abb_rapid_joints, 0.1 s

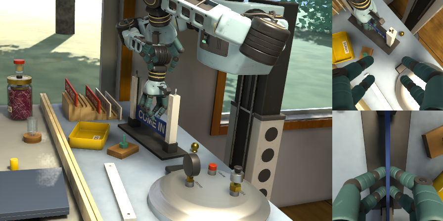R joints 70 33 -99 128 62 -86 88, 298 -60 96, 4 0 -100, 99 16 4, 0, tips 19 -7 130, 19 8 131, -19 7 130, -19 -8 130. L joints 88 57 -72 114 -60 97 -158, 363 148 332, -27 -32 -91, -76 66 0, 43, tips 18 30 131, 19 -30 131, -19 -30 131, -19 30 131. Torso joints 734. Base. Camera 825 1220 556, -39 -87 -30, -92 39 8
T_ROB_R: MoveAbsJ [69.8,33.3,-98.6,127.8,62.3,-85.5,87.7], vmax, fine, tool0;
T_ROB_R: g_MoveTo 0.0;
T_ROB_R: Set_thumb [18.5,-7.3,130.2];
T_ROB_R: Set_index [18.6,7.5,131.0];
T_ROB_R: Set_middle [-18.6,7.4,130.4];
T_ROB_R: Set_ring [-18.6,-7.5,130.1];
T_ROB_L: MoveAbsJ [88.4,56.8,-71.6,114.2,-59.9,97.3,-157.9], vmax, fine, tool0;
T_ROB_L: g_MoveTo 43.2;
T_ROB_L: Set_thumb [18.2,29.6,130.7];
T_ROB_L: Set_index [18.6,-29.8,131.0];
T_ROB_L: Set_middle [-18.6,-30.1,131.4];
T_ROB_L: Set_ring [-18.6,30.1,131.1];
Set_torso [734.2];
Set_base [0.0,0.0,0.0];

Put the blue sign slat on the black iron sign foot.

T_ROB_R: MoveAbsJ [69.3,33.5,-99.0,127.6,61.5,-85.1,87.6], vmax, fine, tool0;
T_ROB_R: Set_thumb [18.5,18.8,113.1];
T_ROB_R: Set_index [18.6,-33.4,95.2];
T_ROB_R: Set_middle [-18.6,-31.6,97.8];
T_ROB_R: Set_ring [-18.6,30.5,98.1];
T_ROB_L: MoveAbsJ [88.4,56.8,-71.6,114.2,-59.9,97.3,-158.0], vmax, fine, tool0;
T_ROB_L: g_MoveTo 43.5;
T_ROB_L: Set_thumb [18.2,30.2,130.6];
T_ROB_L: Set_index [18.6,-30.0,131.0];
T_ROB_L: Set_middle [-18.6,-30.1,131.5];
T_ROB_L: Set_ring [-18.6,30.8,130.7];
